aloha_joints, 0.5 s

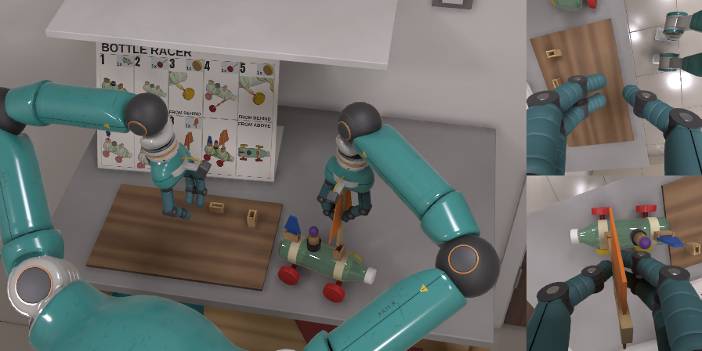R joints 147 73 -88 101 -58 94 151, 477 -160 213, 0 9 -100, 1 100 9, 0, tips 0 -8 145, 12 7 146, -12 6 147. L joints 151 75 -73 123 -52 88 -95, 353 95 244, 10 -18 -98, -99 0 -11, 16, tips 0 17 145, 12 -16 146, -12 -16 146. Torso joints 346. Camera -494 -503 1362, 62 32 -71, 43 -90 -3
[2.641, 1.309, -1.282, 2.153, -0.910, 1.540, -1.652, 0.13, 0.000, 0.017, 0.145, 0.012, -0.016, 0.146, -0.012, -0.016, 0.146, 2.560, 1.280, -1.533, 1.762, -1.010, 1.641, 2.629, 0.00, 0.000, -0.008, 0.145, 0.012, 0.007, 0.146, -0.012, 0.006, 0.147, 0.346]

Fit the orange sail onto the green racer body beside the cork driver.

[2.642, 1.308, -1.282, 2.153, -0.910, 1.541, -1.652, 0.13, 0.000, 0.017, 0.145, 0.012, -0.016, 0.146, -0.012, -0.016, 0.147, 2.571, 1.284, -1.563, 1.780, -1.014, 1.614, 2.629, 0.00, 0.000, 0.025, 0.121, 0.012, -0.019, 0.130, -0.012, -0.023, 0.129, 0.346]
